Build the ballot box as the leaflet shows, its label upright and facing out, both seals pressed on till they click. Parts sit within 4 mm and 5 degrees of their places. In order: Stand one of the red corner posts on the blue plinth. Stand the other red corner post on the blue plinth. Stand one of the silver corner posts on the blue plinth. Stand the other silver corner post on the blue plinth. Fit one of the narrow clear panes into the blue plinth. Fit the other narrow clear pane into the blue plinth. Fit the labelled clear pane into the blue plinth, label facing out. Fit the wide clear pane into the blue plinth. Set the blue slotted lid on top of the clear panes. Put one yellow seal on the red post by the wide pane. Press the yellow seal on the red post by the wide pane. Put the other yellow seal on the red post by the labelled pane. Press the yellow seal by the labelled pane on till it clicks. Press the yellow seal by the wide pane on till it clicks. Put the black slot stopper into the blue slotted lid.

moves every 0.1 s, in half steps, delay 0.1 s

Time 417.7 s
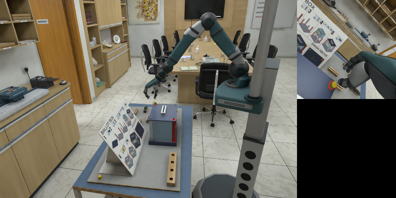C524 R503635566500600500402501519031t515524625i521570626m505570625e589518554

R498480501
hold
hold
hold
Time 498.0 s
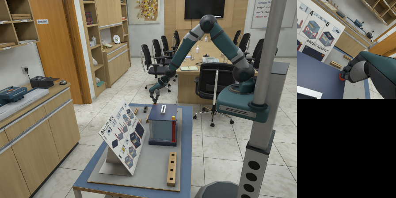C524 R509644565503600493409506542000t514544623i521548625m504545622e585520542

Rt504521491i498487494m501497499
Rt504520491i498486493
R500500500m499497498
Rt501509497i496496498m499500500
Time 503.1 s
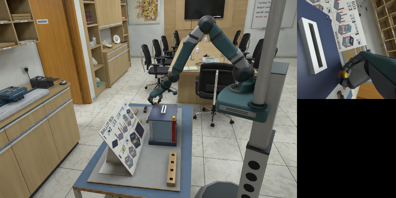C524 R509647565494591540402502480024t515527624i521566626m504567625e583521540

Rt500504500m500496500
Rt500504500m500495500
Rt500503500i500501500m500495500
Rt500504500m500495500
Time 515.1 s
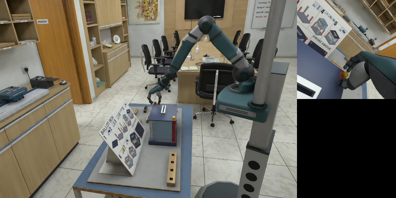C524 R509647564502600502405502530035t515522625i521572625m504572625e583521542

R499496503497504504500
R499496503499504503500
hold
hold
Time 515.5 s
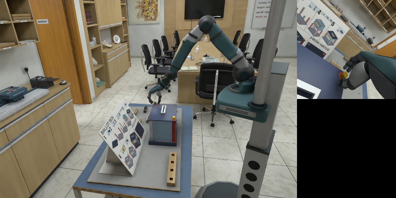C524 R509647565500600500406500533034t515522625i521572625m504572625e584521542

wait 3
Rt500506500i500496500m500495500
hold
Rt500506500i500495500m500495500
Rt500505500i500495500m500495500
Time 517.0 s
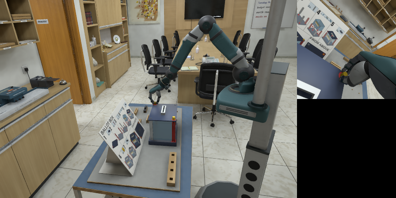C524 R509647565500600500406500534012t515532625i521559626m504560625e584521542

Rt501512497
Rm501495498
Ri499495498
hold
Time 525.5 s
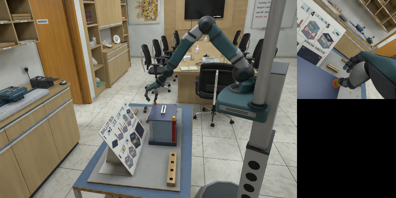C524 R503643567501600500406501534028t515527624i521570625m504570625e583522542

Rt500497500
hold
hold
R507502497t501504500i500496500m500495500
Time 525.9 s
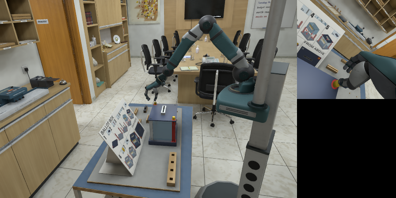C524 R503642567500600500406500534030t514525624i521570625m504570625e584521542

R514500493
R518500491i500496500m500495500
R516500492t500503500i500496500m500495500
R517500494t500503500i500496500m500495500
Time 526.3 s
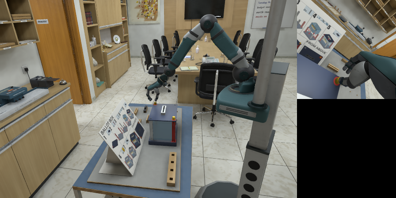C524 R506642566500600500406500534022t515529624i521566625m504565625e585520541

R515500495t500503500i500496500m500495500
R509502496t500503500i500496500m500495500
Rt500503500i500496500m500495500
R500500500t500503500i500496500m500495500
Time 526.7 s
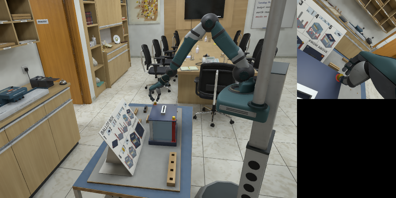C524 R509642565500600500406500534013t515532624i521561625m504559626e587519541

Rt500503500i500496500m500494500
Rt500504500i500496500m500494500
Ri500495500
Rt500504500i500495500
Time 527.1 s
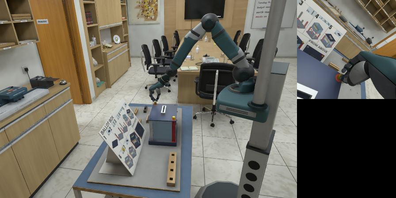C524 R509642565500600500406500534003t516536624i521556625m504552626e587518541

Rt500504500i500495500
R500502500t499504500
R500508500t499504500
R501514502t500503499i499497499m500499499
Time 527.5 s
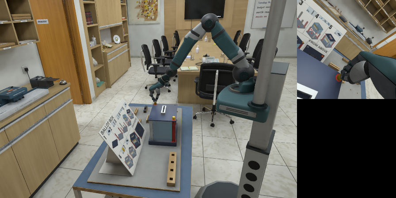C524 R509642565500600500406500534000t515540624i521551626m504550626e587519541

R501516502t502516494i498488495m501495497
R500514500t503520491i498485493m501493496
R502516499t502515494i499488495m500495498
R502520499t502509497i501492497m500497500
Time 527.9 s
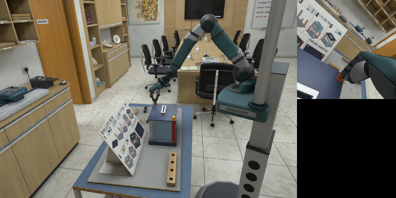C524 R509644565499600500406499534000t514542624i518551625m505548624e585520541

R503526501t502505498i503494498m500499500
R503530501m500501500
Rt501506498
Rt501507498i499493497
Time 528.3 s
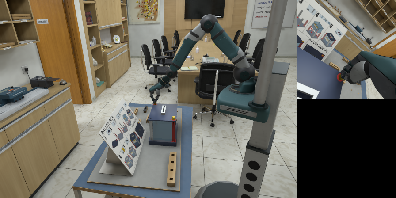C524 R509644565499600500406499534000t515542623i522551626m504548623e585520541

Rt501508498m500499500
Rt501509497i499492497
Rt501510497i499491497
Rt501511497m500498500
Rt501512496i498490496
hold
Rt502513495i498489495m500497499
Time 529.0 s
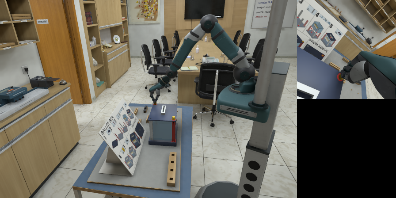C524 R509644565499600500406499534000t515543623i521551626m504548624e585520541

R501530502497502495500t502514494i499488495
R499530503495504494500t502515493i499487494
R499530503495504494500t502516493m501496498
R499530503495504494500
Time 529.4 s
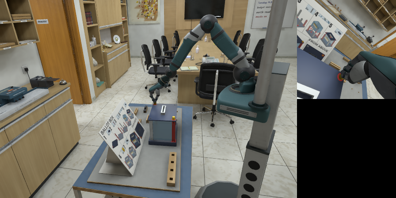C524 R508644565501600498407502536000t515543623i521550625m504547623e585520541

R499530503494504492500t503518492i498485493m501494498
R501530502494506492500t503519492i498484493
R501528502495506494500t503520491m500496498
R501528502495506494500t503521491
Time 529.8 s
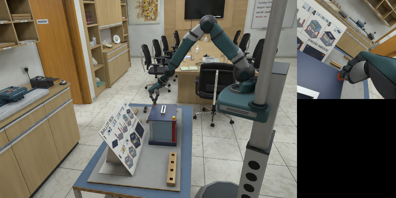C524 R508644565505600494408507539000t515543623i523549625m505546623e584521542

R499528503495506494500t503522490i496485492m500496498
R499528503495506494500t503522490i496484492
R501528502494504492500t503523489
R501528502494504492500t503524488i496483491m500495497
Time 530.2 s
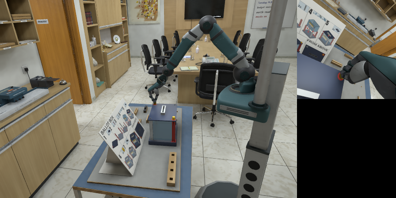C524 R508644565509599490410512542000t515544623i523549625m505546623e584521542

R500528500495506494500t503525488
R500528500495506494500t504526487i496482490m500495497
Rt504527486i496481490
Rm500494497
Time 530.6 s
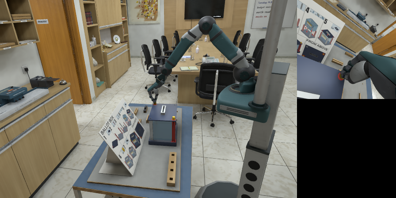C524 R508644565512598487412517544000t515544623i522549625m505546622e583522543

Rt505529485i496480489
hold
Rt505530484i496479489m500494497
Rt505531483i496478488m501493496
Rt506531482
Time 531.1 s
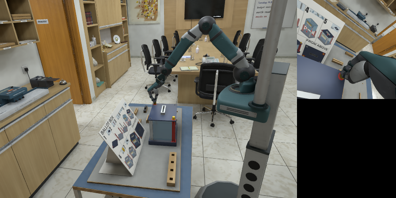C524 R508644565512598487412517544000t514545622i522549625m503545622e583522543

Rt506531482i496477487
Rt506532481
R502524499t507532481i496476486m502493496
R503522496
R503516496
R503510496
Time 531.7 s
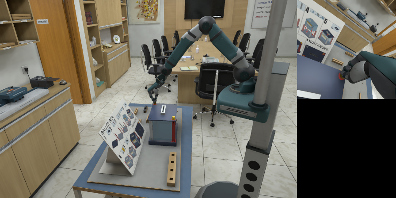C524 R508644565512598486412517544000t514546622i522549625m504545622e583522543

R502500499
R502490499500498500500m501492495
R501488497504496505500
R501490497506494508500t506531481
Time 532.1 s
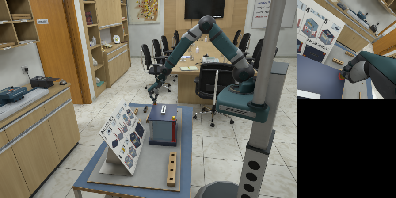C524 R508643565513598486412518544000t514547622i522549625m504546623e584521542

R502494499509492509500
R502498499510490511500
R502498499510490511500
R504498498510490511500
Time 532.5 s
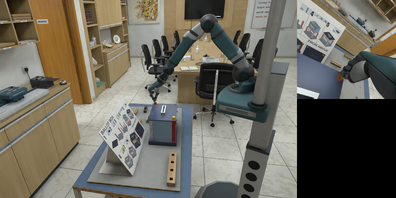C524 R509642565507600493409509539000t514547622i522549625m504546623e586519541

R504500498509492509500t506528483i496478487m501492495
R502500499507494506500t504521488i498483491m500495498
R500500500504496503500t502514492i499488494m500498499
R500500500t501506496i500493497m499501501
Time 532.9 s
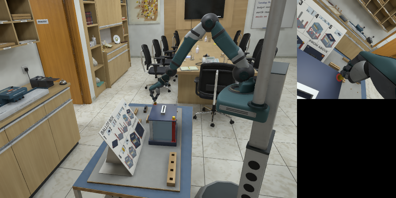C524 R509641565501600499406501534000t514547622i522550625m504546623e587518541

Rt500498499i499499500m500503502
Rt499492502i498506503m500503502
Rt499492502
hold
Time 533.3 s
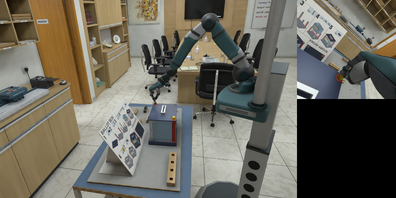C524 R509641565500600500406500534000t514548620i523549625m503548624e587518541

Ri500501500
Rt499494501i501502500
Rt498493501m499503501
Rt498489502i502508502m499508502
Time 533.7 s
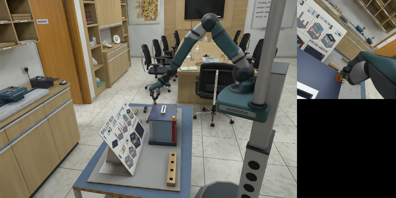C524 R509641565500600500406500534000t514546620i523548625m503548624e587518541

Rt498480503i502518504m498517503
Rt499476502i503526504m499521502
Rt500484501i501519502m500516500
Rt501492501i500511499m501508500
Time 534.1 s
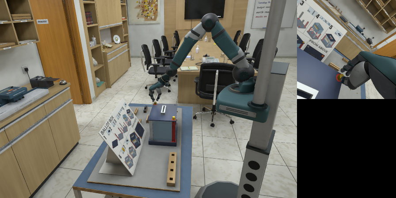C524 R509641565500600500406500534018t512529622i525561628m502563627e587518541

Rt501498501i499506498m501503499
Rt502501501i498503498
Ri498502498m501500499
Ri498500499
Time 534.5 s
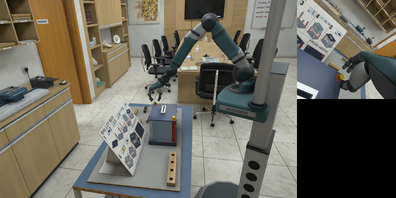C524 R509641565500600500406500534035t513521623i524571627m503571626e587518541

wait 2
Rt501501500i500499499
Rt501501501i499499499m501499500
R500502500
R500510500t501501501
R501520502
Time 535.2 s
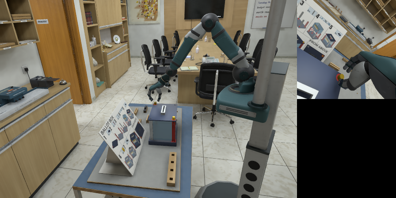C524 R509642565500600500406500534032t514523624i521570625m504570625e587518541

R501524502
R501522502
R500514500
hold
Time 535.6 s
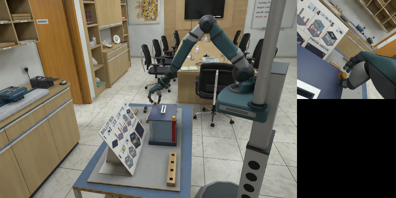C524 R509646565500600500406500534031t515524625i521570625m504570625e584521542

hold
hold
Rt500505500i500495500m500495500
hold
Rt500505500i500495500m500495500
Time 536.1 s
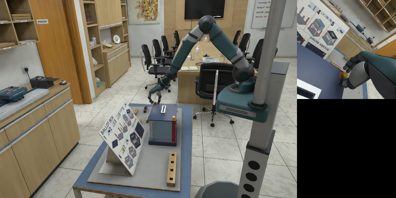C524 R509647565500600500406500534026t515526625i521568625m505567625e584521542

Rt500505500i500495500m500495500
Rt500504500i500495500m500495500
Rt500504500i500495500m500495500
Rt500505500i500495500m500495500
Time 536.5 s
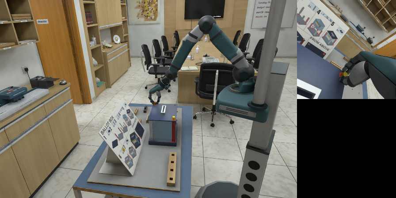C524 R509647565500600500406500534015t515531625i521562625m505561625e584521542

Rt499500500i500495500m499500500
Ri500495500
Rt500504499i500499499m500498499
Rt501510498i500497499m500496499
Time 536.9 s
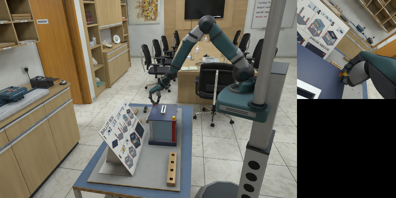C524 R509647565500600500406500534013t515531625i521557626m504561626e584521542

Rt501508498i500499499
Rt501506498i500498499
Ri500497499
Rt500506498
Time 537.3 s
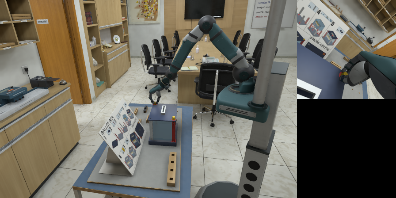C524 R509647565500600500406500534010t516534624i521558625m503560626e584521542

Ri500496499
hold
hold
hold
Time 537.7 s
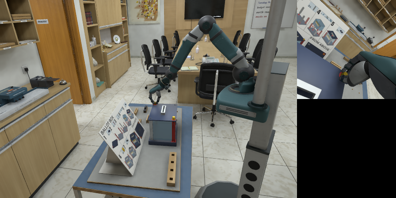C524 R509647565500600500406500534010t516534624i521558625m503560626e584521542

hold
hold
R500498500
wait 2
Rt500506499m501496498
R501500502
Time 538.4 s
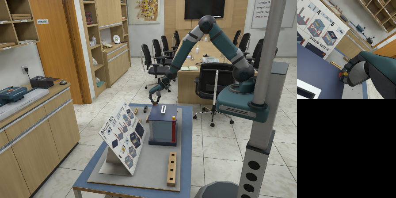C524 R509646565500600500406500534010t516534624i521557625m503560626e584521542

hold
hold
R500500500
hold
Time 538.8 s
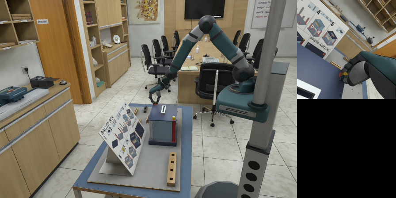C524 R509646565500600500406500534010t516534625i521557625m504560626e584521542

hold
R500502500
hold
R500504500
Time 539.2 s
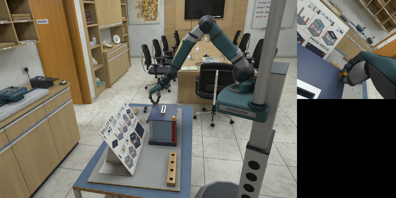C524 R509646565500600500406500534010t516533625i521557625m504560626e584521542

hold
hold
Rt501507498
Rt501508497i499496498m500495498
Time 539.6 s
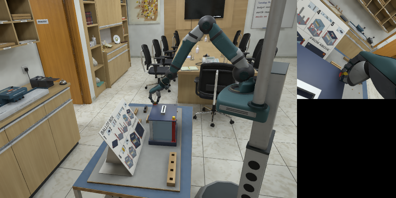C524 R509647565500600500406500534010t516534625i521557625m504560625e584521542

hold
Rt500508498
Ri500496499
hold
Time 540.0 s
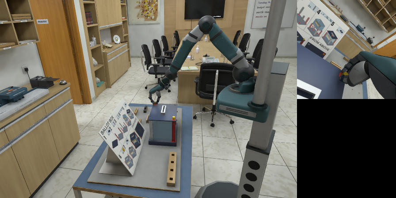C524 R509647565500600500406500534009t516534624i521557625m504560625e584521542

hold
R500488500
R500478500
R500480500t500507498
R500494500t500506498i500498499m500496498
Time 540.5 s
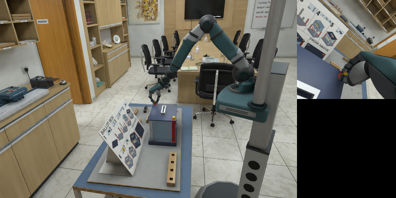C524 R509645565500600500406500534009t516534625i521557625m504560625e585520541

R500506500
R500514500
R500514500m501496499
R500512500
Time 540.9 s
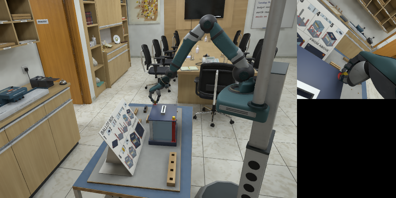C524 R509645565500600500406500534010t516534624i521557625m504559625e585520541

R500508500
hold
hold
Rt500504499m500497498
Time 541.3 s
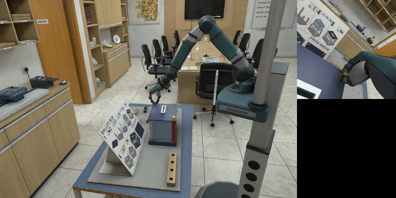C524 R509647565500600500406500534010t516534624i521557625m504560626e584521542

Rt500501500i500499500m500499500
Rt500499500i500501500m500501500
Rt500497500i500503500m500503500
Rt500495500i500505500m500505500
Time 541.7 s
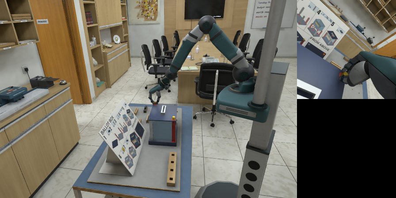C524 R509647565500600500406500534011t516533625i522558625m504561626e584521542

Rt500490500i500512500m500511500
Rt499493500m500508500
Ri500506501m500504500
hold
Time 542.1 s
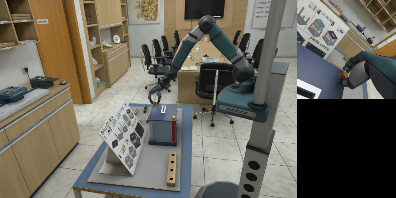C524 R509647565500600500406500534029t516525625i522568625m504570626e584521542

hold
R501498502
R501480502
R496464502
R478468510500502500500
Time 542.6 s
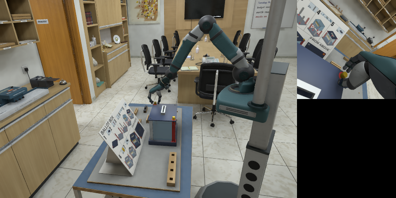C524 R509645565500600500406500534031t515524624i522570626m504570626e585520541

R462486518
R467506518
R481514511
R495516503
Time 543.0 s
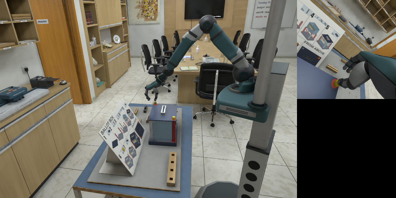C524 R503642568501600500406501534031t515524624i522569626m504570626e584521542

R500514500
R500520500
R500524500i500500499
R502522499
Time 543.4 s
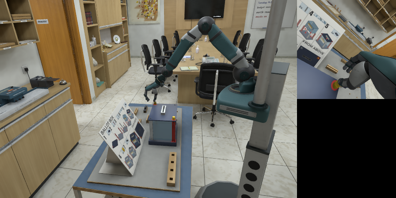C524 R502643568500600500406500534030t516525624i522569626m504570626e582523543

hold
hold
Rt499498501
hold
Rt500497501
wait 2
Rt500496501
R504520503
